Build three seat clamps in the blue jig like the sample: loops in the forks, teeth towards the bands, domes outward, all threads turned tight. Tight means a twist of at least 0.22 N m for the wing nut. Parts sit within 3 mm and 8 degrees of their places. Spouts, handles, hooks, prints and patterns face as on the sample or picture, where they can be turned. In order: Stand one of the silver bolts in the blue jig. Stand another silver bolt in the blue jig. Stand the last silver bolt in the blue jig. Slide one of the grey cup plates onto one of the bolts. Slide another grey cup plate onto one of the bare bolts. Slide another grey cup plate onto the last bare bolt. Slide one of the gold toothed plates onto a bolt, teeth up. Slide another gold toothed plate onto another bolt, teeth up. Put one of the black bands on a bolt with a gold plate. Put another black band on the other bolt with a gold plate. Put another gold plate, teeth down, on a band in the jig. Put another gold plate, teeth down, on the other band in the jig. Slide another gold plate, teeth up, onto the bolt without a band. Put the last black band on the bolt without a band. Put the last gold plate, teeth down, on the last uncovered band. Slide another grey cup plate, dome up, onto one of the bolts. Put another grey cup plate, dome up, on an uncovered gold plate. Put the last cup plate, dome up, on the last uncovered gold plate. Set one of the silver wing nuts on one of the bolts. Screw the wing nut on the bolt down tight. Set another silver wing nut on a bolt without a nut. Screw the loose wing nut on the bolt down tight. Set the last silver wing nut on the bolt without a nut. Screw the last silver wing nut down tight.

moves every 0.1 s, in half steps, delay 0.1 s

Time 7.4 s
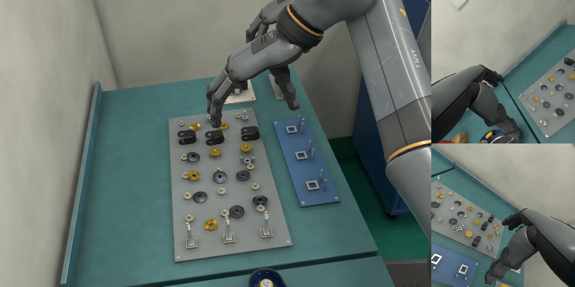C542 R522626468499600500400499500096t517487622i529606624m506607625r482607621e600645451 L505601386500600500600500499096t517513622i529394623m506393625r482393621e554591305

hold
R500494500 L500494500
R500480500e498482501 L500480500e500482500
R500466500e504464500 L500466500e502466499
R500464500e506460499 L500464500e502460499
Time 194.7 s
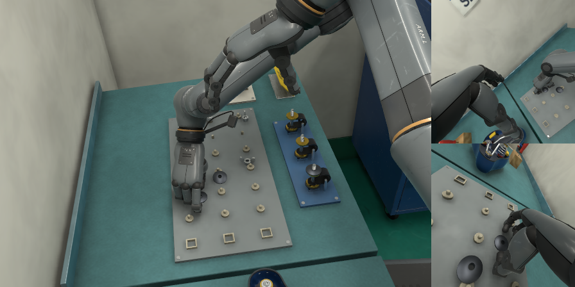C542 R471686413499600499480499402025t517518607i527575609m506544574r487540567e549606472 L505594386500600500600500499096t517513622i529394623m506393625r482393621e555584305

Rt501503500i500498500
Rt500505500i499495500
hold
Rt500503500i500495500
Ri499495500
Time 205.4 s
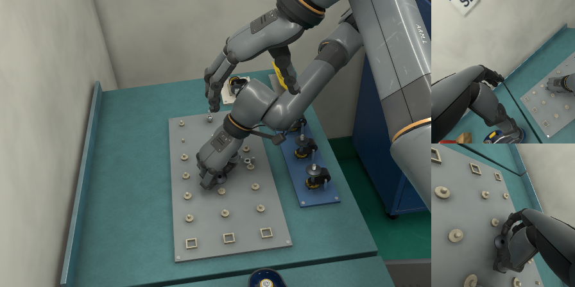C542 R483684428488596525421506439016t518523608i526567610m506544574r487540567e575624489 L505594386500600500600500499096t517513622i529394623m506393625r482393621e554584305

Rt500500499i500498499
Rt500503498i500496497m500500498r500501498
Rm500500497r500500497
Rt500505499i499495498m500500497r500500497
Rt500504499m500500497r500500497
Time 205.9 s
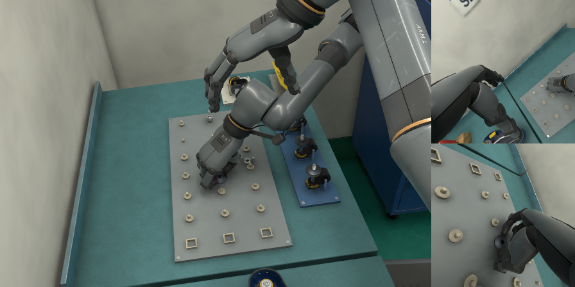C542 R483684428488596525421506439015t517524608i526567609m506544572r487540564e575624489 L505594386500600500600500499096t517513622i529394623m506393625r482393621e554584305

Rm500500497r500500497
Rm500500497r500500497
hold
R500498500m500500497r500501498
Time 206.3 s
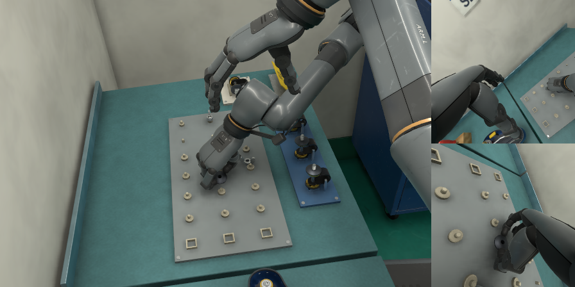C542 R483684428488596525421506439015t517524608i526567610m506544568r487540560e575624489 L505594386500600500600500499096t517513622i529394623m506393625r482393621e554584305

R500484500
R502468503500498500500
R518462517499490498500m500500499r500501499
R536464534497480495500
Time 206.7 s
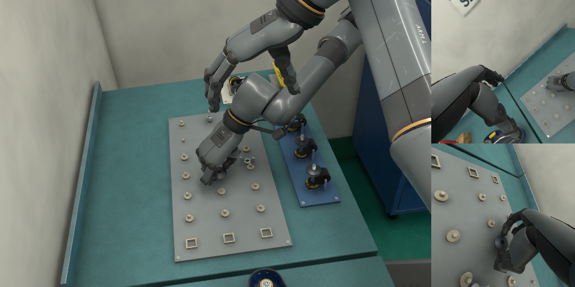C542 R484679429487596524423506437015t517524608i526567610m506544566r487542559e575623493 L505594386500600500600500499096t517513622i529394623m506393625r482393621e554584305

R552468550496472490500
R560474559495464489500e526446587
R560480559494460487500
R557482554493460488500
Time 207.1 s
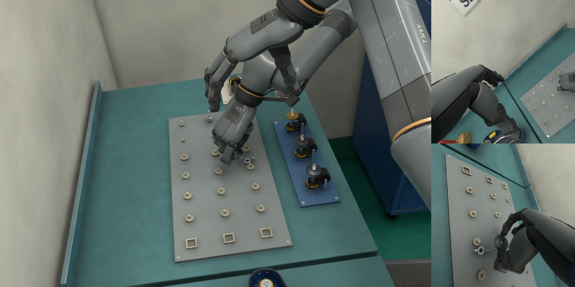C542 R496673440489598519441509420015t517524608i526567610m506544565r487542558e581613510 L505594386500600500600500498096t517513622i529394623m506393625r482393621e555584305

R553482551492462486500
R553482551492462486500
R553480554490460488500
R557480557488460489500
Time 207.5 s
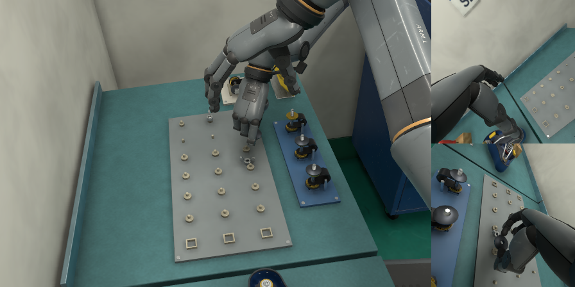C542 R508669451492599510467507406015t517524608i526567610m506544565r487542558e586599523 L505594386500600500600500498096t517513622i529394623m506393625r482393621e555584305

R560478559488464489500
R560478559489468490500
R550482549491474494500
R536488534494484494500
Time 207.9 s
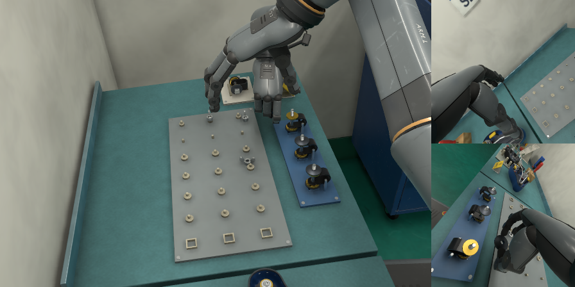C542 R519666461496600502489502401015t517524608i526567610m506544565r487542558e591589529 L505594386500600500600500499096t517513622i529394623m506393625r482393621e555584305

R518494517
R506500506499498498500
hold
hold
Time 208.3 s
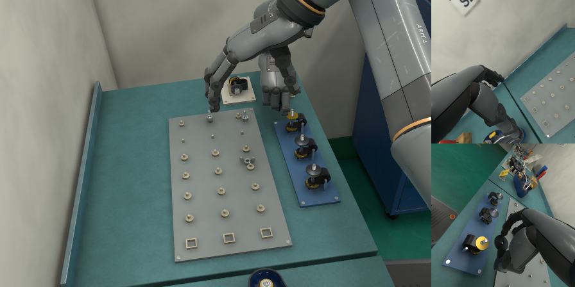C542 R522665465498600500494500400015t517524608i526567610m506544565r487542558e594585531 L505594386500600500600500499096t517513622i529394623m506393625r482393621e555584305

R515502505
R531506509498500501500
R539510509497500502500
R533512508
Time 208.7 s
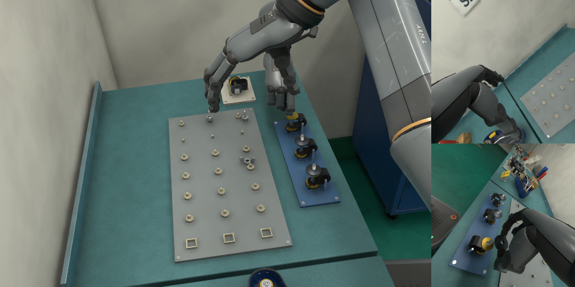C542 R526666466497600499494499400015t517524608i526567610m506544565r487542558e596584532 L505594386500600500600500499096t517513622i529394623m506393625r482393621e555584305

R519510504498500501500
R504508500
R498506497
R498506497
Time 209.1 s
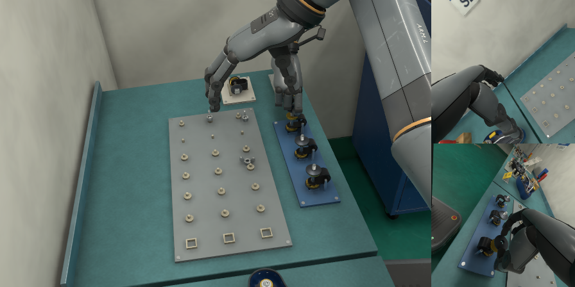C542 R529668466496600498494498400015t517524608i526567610m506544565r487542558e599583532 L505594386500600500600500499096t517513622i529394623m506393625r482393621e555584305

R499504498t502504498
R500504500
R500504500
R500504500
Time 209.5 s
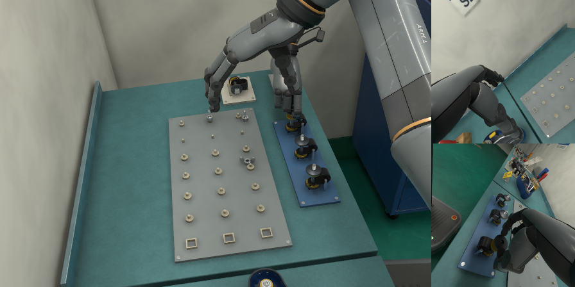C542 R529669466496600498494498400015t518524608i526567610m506544565r487542558e599584532 L506594386500600500600500499096t517513622i529394623m506393625r482393621e555584305

hold
hold
hold
R502512499
R500522500
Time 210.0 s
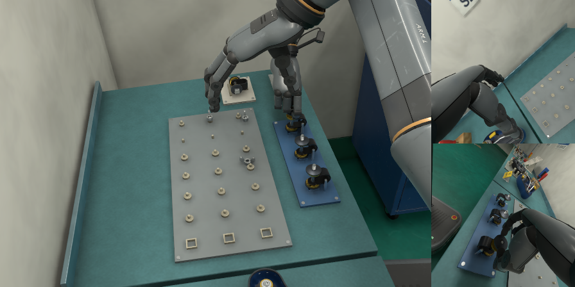C542 R529669466496600498494498400015t518524608i526567610m506544565r487542558e599584532 L505594386500600500600500499096t517513622i529394623m506393625r482393621e555584305

R500518500
hold
hold
hold
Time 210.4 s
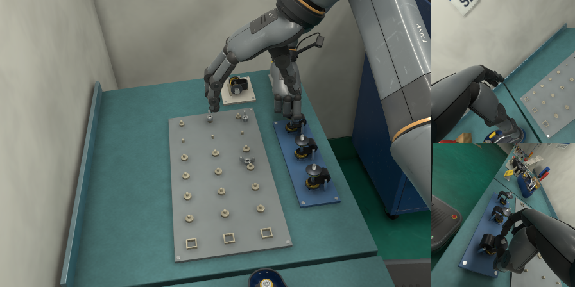C542 R529672466496600498494498400015t518524608i526567610m506544565r487542558e599586531 L505594386500600500600500499096t517513622i529394623m506393625r482393621e555584305

Rt500502499i500497498
Rt501500500i500499500
Rt500499500i500501500
Rt500498500i500502500
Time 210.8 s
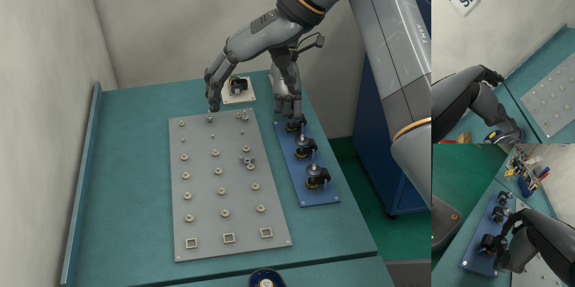C542 R529672466496600498494498400015t519524608i526567610m506544565r487542558e599586531 L505594386500600500600500499096t517513622i529394623m506393625r482393621e555584305

Rt499497500i500503500
Rt499494500i500507500m500500504r500499503
Ri501507500m500500506r500499505
Ri500505499m500500506r500499506
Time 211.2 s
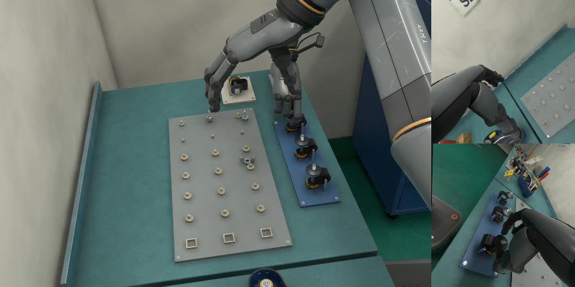C542 R529672466496600498494498400023t518519608i526572610m506544568r487541560e599586531 L505594386500600500600500499096t517513622i529394623m506393625r482393621e555584305

Rm500500505r500499505
Rt500500499
Rm500500502
Rr500500501
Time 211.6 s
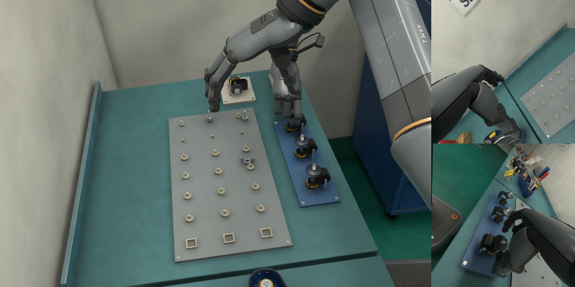C542 R529672466496600498494498400026t518517607i527576609m506544574r487540566e599586531 L505594386500600500600500499096t517513622i529394623m506393625r482393621e555584305

R496490500i500499500m500500501
R487474499
R465468501500510500500
R438474506500526500500
R426488513499540498500
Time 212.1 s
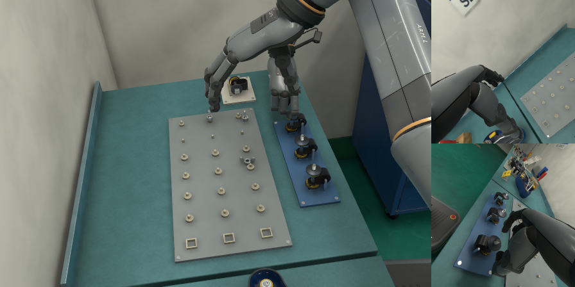C542 R526668466496600498491498400026t518517607i527575609m506544575r487540567e597585532 L506594386500600500600500499096t517513622i529394623m506393625r482393621e555584305

R433502521497548499500
R444510528500552500500
R451512528500554500500
R453510527498554501500
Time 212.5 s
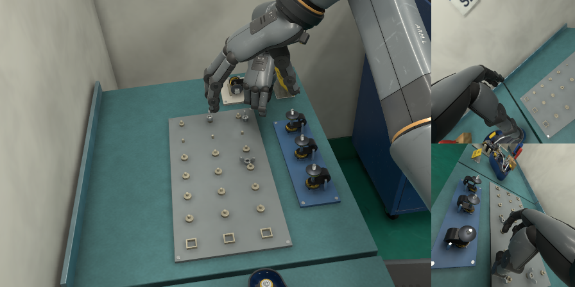C542 R510668471497600499455498411026t518517607i527575609m506544575r487540567e595588530 L505594386500600500600500499096t517513622i529394623m506393625r482393621e555584305

R455510526500554500500
R457510525500554500500
R458512524500554500500
R457510522500554500500
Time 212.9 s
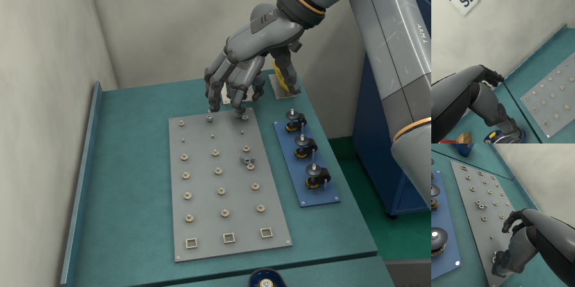C542 R500670476497600499424497435026t518517607i527575609m506544575r487540567e597594528 L505594386500600500600500499096t517513622i529394623m506393625r482393621e555584305

R455510526500554500500
R455510526500554500500
R453512527500554500500
R447512528500554500500
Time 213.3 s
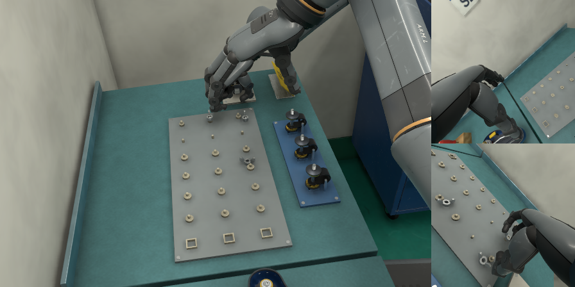C542 R492671481498600498406498465026t518517607i527575609m506544575r487540567e597603524 L506594386500600500600500499096t517513622i529394623m506393625r482393621e555584305

R442512532500554500500
R445512530502548499500
R453512527502536499500
R468508517500522500500
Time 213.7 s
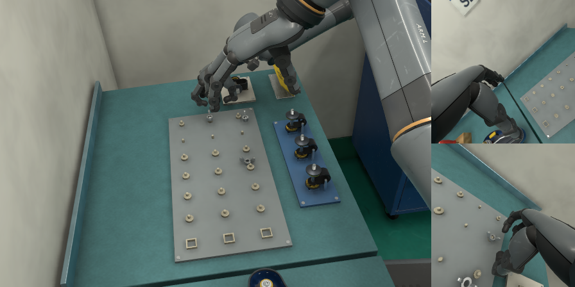C542 R479674488499600498400499506026t518517607i527575609m506544575r487540567e590614513 L505594386500600500600500499096t517513622i529394623m506393625r482393621e555584305

R486502508500510500500
hold
hold
hold
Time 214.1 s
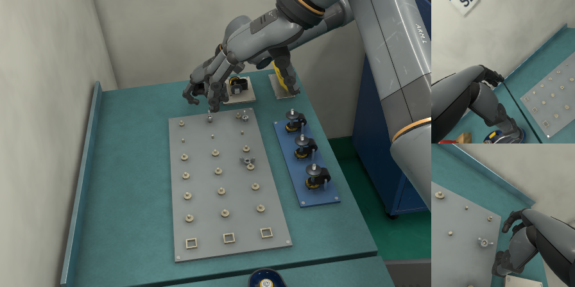C542 R476675490499600498401499513026t518517607i527575609m506544575r487540567e588615512 L505594386500600500600500499096t517513622i529394623m506393625r482393621e555584305

R500508486t500505500i500495500
R502516473
R504524469503498501500i500495500
R504528472t500502500i500496500
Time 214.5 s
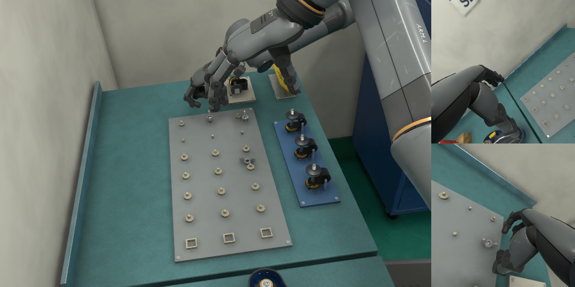C542 R477677486499600499401499512019t518521607i526570609m506544575r487540567e588617509 L505594386500600500600500499096t517513622i529394623m506393625r482393621e555584305

R501528483501500502500t500502500e498510489
R500522496t500502500
R501512502t499499500
Rt500501500i500497499m500500498r500500499
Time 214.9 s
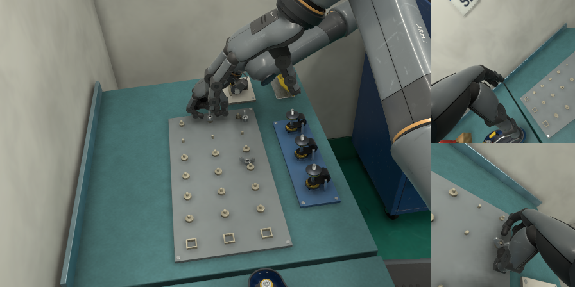C542 R477682483498600500401498512015t518523607i526567609m506544575r487540567e588619508 L505594386500600500600500499096t517513622i529394623m506393625r482393621e554584305

Rt500501500i500500501m500500501r500500501
Ri500499500m500499500r500500499
Rt500502500i500498500m500500501r500500501
Rt500505500i500495500
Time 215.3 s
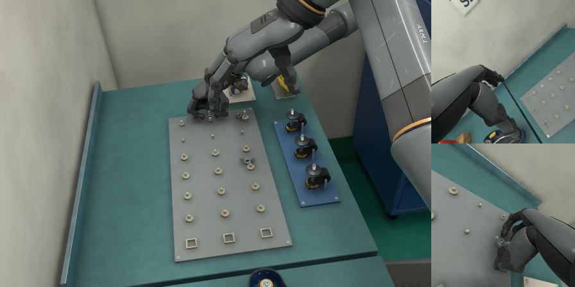C542 R477683483498600500401498512013t518525607i526566609m506543575r487540566e588619508 L505594386500600500600500499096t517513622i529394623m506393625r482393621e554584305

R500500500i500495500
Rt500504500i500495500
Ri500495500
Rt500502500i500495500
